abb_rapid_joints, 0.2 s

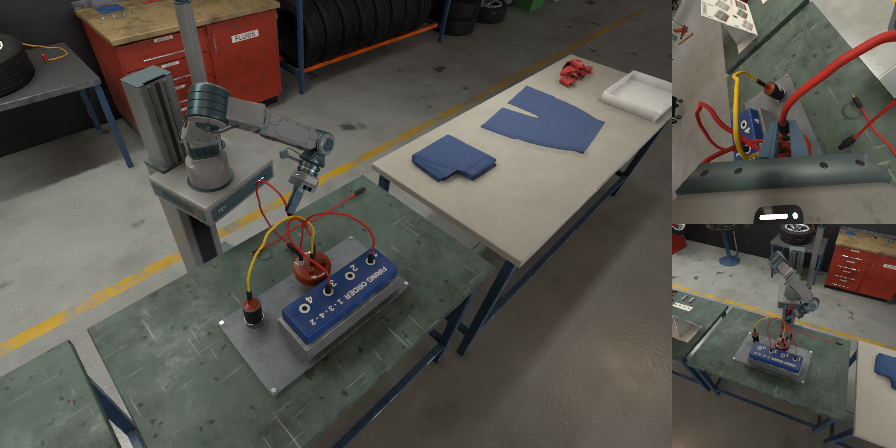R joints 36 44 71 122 108 -97 20, 453 -33 282, 1 -72 -70, -77 44 -46, 14. Torso joints 570. Base. Camera 1025 -706 1117, -36 60 -71, 84 55 4
MoveAbsJ [36.2,44.5,70.7,122.4,108.5,-97.4,20.3], vmax, fine, tool0;
g_MoveTo 14.0;
Set_torso [569.7];
Set_base [0.0,0.0,0.0];

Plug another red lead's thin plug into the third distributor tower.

MoveAbsJ [28.0,46.7,66.2,117.6,108.7,-97.5,12.1], vmax, fine, tool0;
g_MoveTo 0.3;
